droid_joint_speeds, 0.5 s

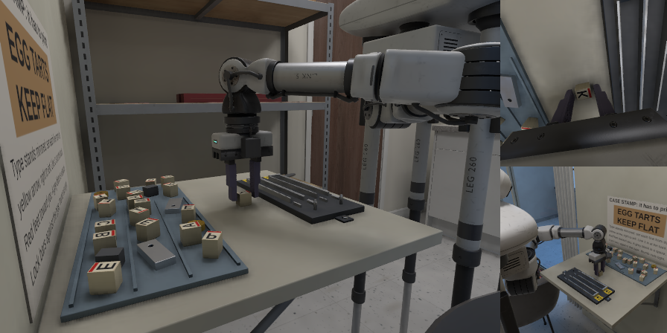R joints -60 95 83 119 83 94 31, 660 1 26, 0 0 -100, -100 1 0, 37. Torso joints 588. Base. Camera 913 515 194, -45 -87 -20, -88 47 -2

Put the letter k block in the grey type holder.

[0.00, 0.00, 0.00, 0.00, 0.00, 0.00, 0.00, 0.85, 0.000, 0.000, 0.000, 0.000]
